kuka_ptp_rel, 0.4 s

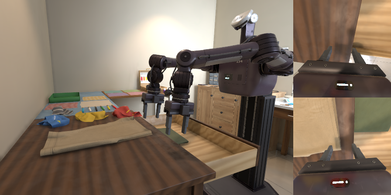R joints 93 -7 -99 24 -84 6 31, 659 -49 205, 10 0 -99, -99 -1 -10, 63. L joints 102 18 -115 54 -74 18 38, 655 185 205, 10 0 -99, -99 -1 -10, 66. Torso joints 615. Base. Camera 1009 716 451, -38 -91 -17, -92 39 0

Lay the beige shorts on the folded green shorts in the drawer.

R: PTP_REL {A1 0.04, A2 0.04, A3 0.07, A4 0.18, A5 -0.03, A6 -0.09, A7 0.12}
L: PTP_REL {A1 0.05, A2 0.16, A3 0.06, A4 0.23, A5 0.01, A6 -0.08, A7 0.06}
SET_base({forward 76.6, left -52.1, turn_left -0.09})
